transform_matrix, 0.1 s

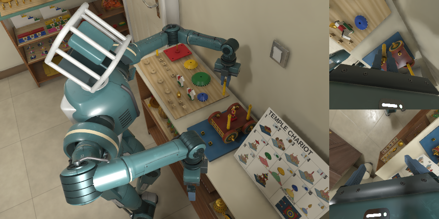R 393 -277 345, 0 0 -100, 0 100 0, 110. L 513 322 199, -4 -4 -100, 94 -33 -2, 14. Base. Camera 432 -731 1238, -14 64 -76, 99 11 -9
right matrix: -1.000 0.000 0.000 0.393 0.000 1.000 0.000 -0.277 0.000 0.000 -1.000 0.345; gripper: 0.110
left matrix: 0.327 0.944 -0.037 0.513 0.943 -0.329 -0.043 0.322 -0.053 -0.021 -0.998 0.199; gripper: 0.014
base: 0.000 0.000 0.000

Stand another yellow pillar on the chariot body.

right matrix: -1.000 0.000 0.000 0.392 0.000 1.000 0.001 -0.277 0.000 0.001 -1.000 0.345
left matrix: 0.433 0.901 -0.007 0.553 0.901 -0.433 -0.002 0.282 -0.004 -0.005 -1.000 0.201; gripper: 0.008
